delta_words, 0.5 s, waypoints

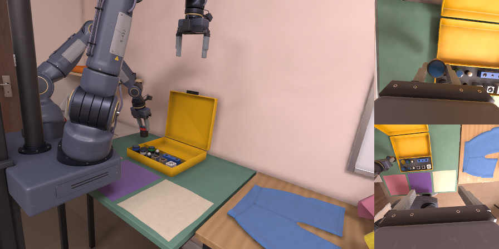R 12 -36 878, 0 100 0, 80 0 -60, 110. L -212 363 1179, 18 96 23, 80 0 -60, 45. Base. Camera 502, 2 27 96, 100 -8 0

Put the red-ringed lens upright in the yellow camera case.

R right 0 L right 12 down 45 near 49 tipaway 0 close 6 B500500500
